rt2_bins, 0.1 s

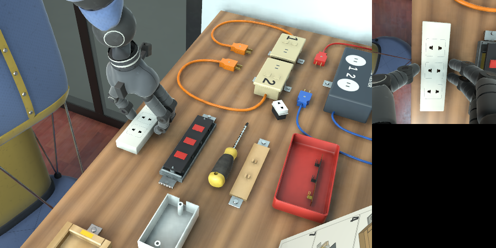R 391 212 25, 1 20 -98, 97 24 6, 56, tips 0 -40 176, 15 39 178, -15 39 178. Base. Camera 890 -241 660, -46 55 -70, 76 65 1

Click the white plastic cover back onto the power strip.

0 128 128 128 128 128 128 189 128 133 128 128 123 128 128 123 128 128 128 128
